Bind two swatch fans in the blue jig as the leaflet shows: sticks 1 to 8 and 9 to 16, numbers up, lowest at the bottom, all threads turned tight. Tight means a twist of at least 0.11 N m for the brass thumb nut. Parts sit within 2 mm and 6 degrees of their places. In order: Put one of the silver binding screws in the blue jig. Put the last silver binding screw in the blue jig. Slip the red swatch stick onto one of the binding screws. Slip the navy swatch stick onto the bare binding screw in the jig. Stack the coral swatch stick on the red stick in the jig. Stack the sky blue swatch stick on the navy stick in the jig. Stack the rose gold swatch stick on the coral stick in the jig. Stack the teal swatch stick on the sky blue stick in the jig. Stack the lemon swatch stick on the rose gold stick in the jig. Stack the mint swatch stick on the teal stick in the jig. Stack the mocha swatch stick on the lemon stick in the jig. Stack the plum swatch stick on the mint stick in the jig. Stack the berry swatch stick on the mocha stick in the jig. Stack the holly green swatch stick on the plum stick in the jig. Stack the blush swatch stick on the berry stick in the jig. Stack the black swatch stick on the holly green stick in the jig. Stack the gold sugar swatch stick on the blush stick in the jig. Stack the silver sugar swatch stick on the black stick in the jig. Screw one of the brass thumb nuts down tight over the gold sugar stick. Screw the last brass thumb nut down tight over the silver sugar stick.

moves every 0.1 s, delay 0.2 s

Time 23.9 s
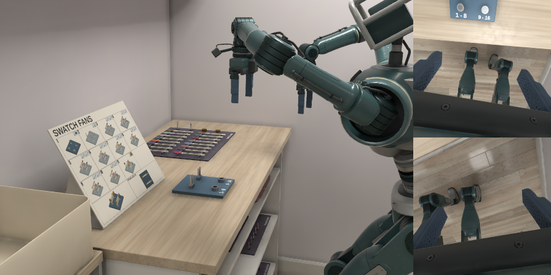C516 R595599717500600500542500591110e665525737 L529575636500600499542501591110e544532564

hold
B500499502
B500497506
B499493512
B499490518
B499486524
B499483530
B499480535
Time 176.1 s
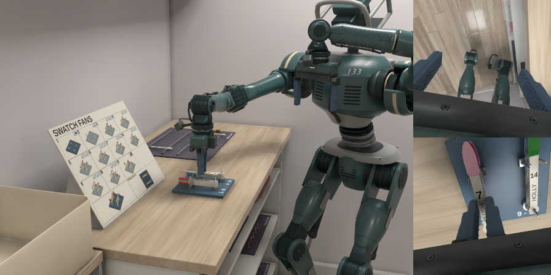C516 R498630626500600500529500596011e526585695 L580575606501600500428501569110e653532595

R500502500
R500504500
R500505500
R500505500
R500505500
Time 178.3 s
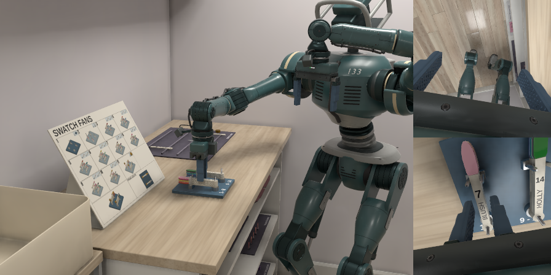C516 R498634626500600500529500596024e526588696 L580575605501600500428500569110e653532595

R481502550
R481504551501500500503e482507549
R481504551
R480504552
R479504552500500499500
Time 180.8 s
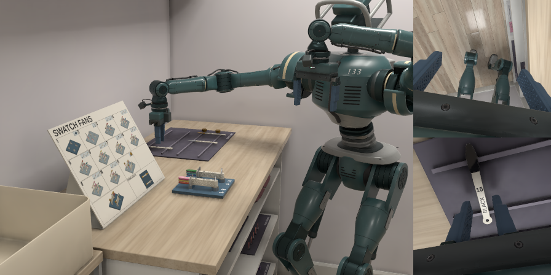C516 R454637739500600500529500596030e520583776 L580575606501600500428500569110e653532595

R501514499500500500494
R501516500
R500513500
R500507500
hold
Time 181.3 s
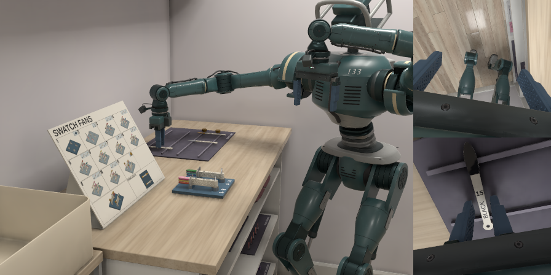C516 R455642739500600500529500596024e520584776 L580575606501600500428500569110e653532595

R500500500
R500500500500500500476
hold
hold
hold
hold
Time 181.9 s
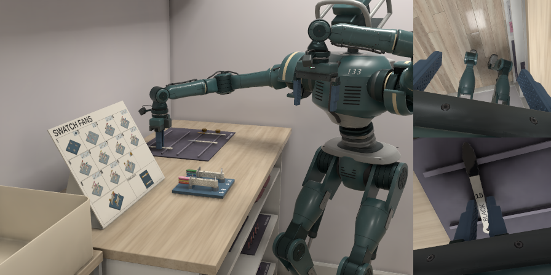C516 R455643739500600500529500596012e520584776 L580575606501600500428500569110e653532595

hold
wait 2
R501489498
R504479493
R511477479
R519484464
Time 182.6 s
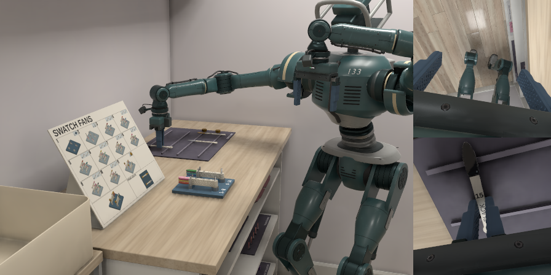C516 R455640738500600500529500596011e520584776 L580575606501600500428501569110e653532595

R523490455
R524493452e494504486
R525495452
R525495451
R526495452
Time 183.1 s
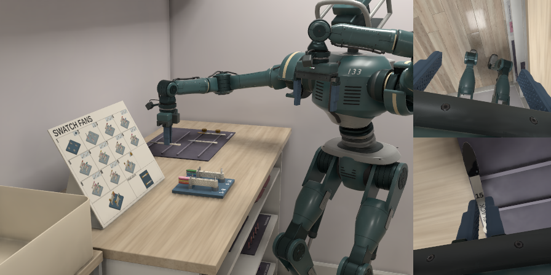C516 R465633718499600500529500596011e518584773 L580575606501600500428501569110e653532595

R525495452
R525496452
R525497452
R525497452499500500500
R525496452
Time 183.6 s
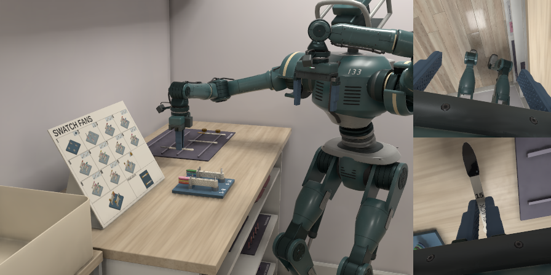C516 R478631693500600501529499596011e515589759 L580575606501600500428501569110e653532595

R525496452e498504463
R525497452e499502460
R525498452e501501458
R525499452
R524500454
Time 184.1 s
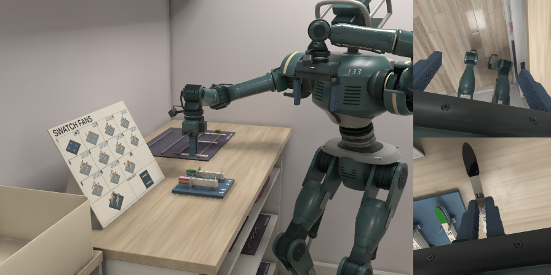C516 R491629668500600500529500596011e513592740 L580575606501600500428501569110e653532595

R523503458
R517503467
R512504477
R506502488
hold
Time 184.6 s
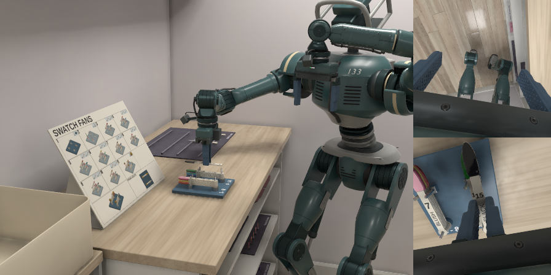C516 R502630647500600500529500596011e516593720 L580575606501600500428501569110e653532595

hold
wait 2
R500501501
R500504501
R500506500
R499506500
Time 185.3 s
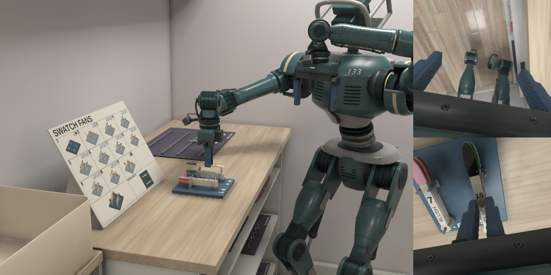C516 R503630645500600500529500596011e517594717 L580575606501600500428500569110e653532595

R500506500
R500506500
R500506500
R500506500
R500505500
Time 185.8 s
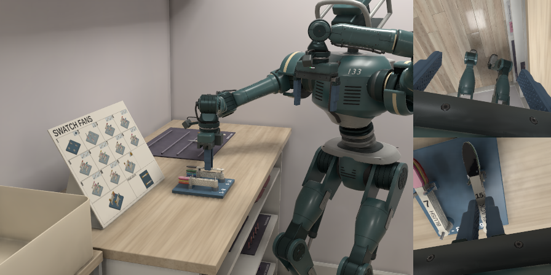C516 R503633645500600500529500596011e518595717 L580575606501600500428500569110e653532595

hold
R500500500500500500513
hold
hold
hold
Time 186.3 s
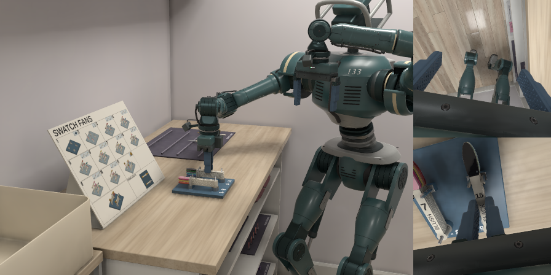C516 R503635645500600500529500596012e518596718 L580575606501600500428500569110e653532595

hold
hold
R500489505
R500480512
R501483529e489491529
R503495545e488493548
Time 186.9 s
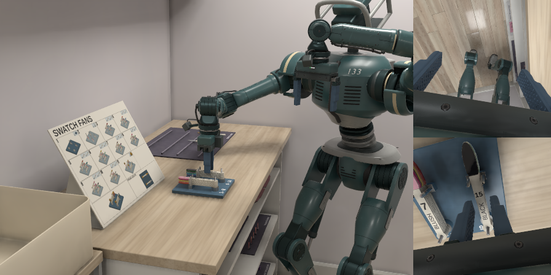C516 R503634646500600500529500596024e517595718 L580575605501600500428500569110e653532595

R502502555500500499500e491496557
R503503557e496498558
R503503557e500496558
R503504557501500499503
R503504558
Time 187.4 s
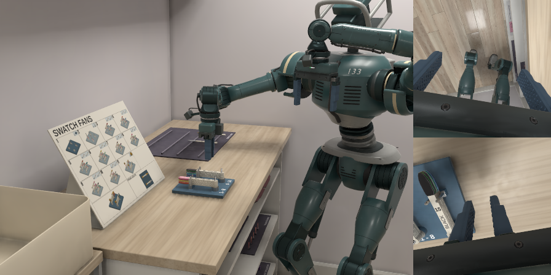C516 R504630668499600499529501596024e513593741 L580575606501600500428500569110e653532595

R503504557
R503503556
R503503556
R503503557
R502503557
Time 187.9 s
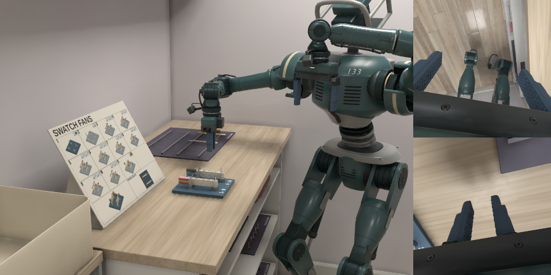C516 R506632697499600500529500596027e518586771 L580575606501600500428500569110e653532595

R502502557
R502502557
R503503557
R503503557e538457523
R502502557e538464519
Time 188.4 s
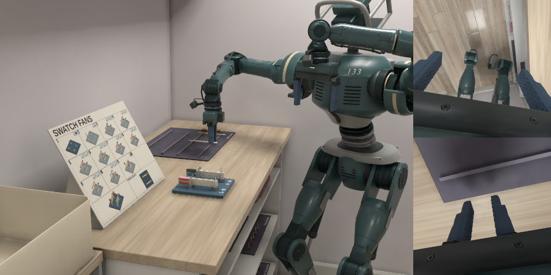C516 R507634727500600500529500596027e533563796 L580575606501600500428500569110e653532595

R502502556500501500503e537470515
R502503556
R502503557
R502502557
R503503556
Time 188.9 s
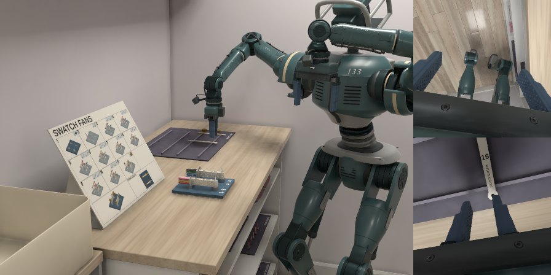C516 R508635756500600500530500596030e553544805 L580575606501600500428500569110e653532595

R503503554
R502503551
R502502540
R501501528
R500500515
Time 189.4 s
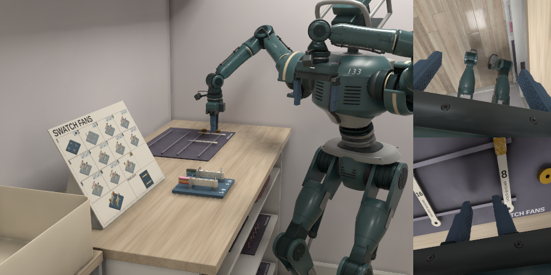C516 R510637785500600499530501595030e566538808 L580575606501600500428500569110e653532595

R500500505
hold
hold
R499508500501500500495
R499515500501499500494
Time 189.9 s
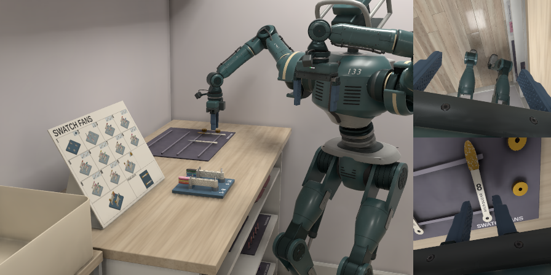C516 R510637792500600499530501595030e569538809 L580575606501600500428500569110e653532595

R500517500
R500513500e496508502
R500508500e498506502
hold
hold
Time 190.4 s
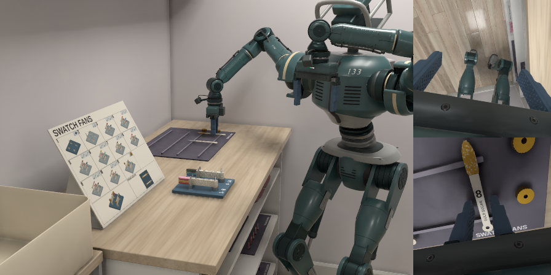C516 R510644792500600500529500596024e565541809 L580575606501600500428500569110e653532595

R501500500500500500476
hold
hold
hold
hold
hold
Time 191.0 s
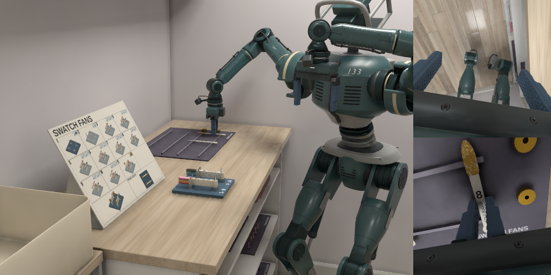C516 R510644792500600500529500596012e565542809 L580575606501600500428500569110e653532595

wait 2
R499488497
R499478492
R498479475
R497487457
R496493447499500500500
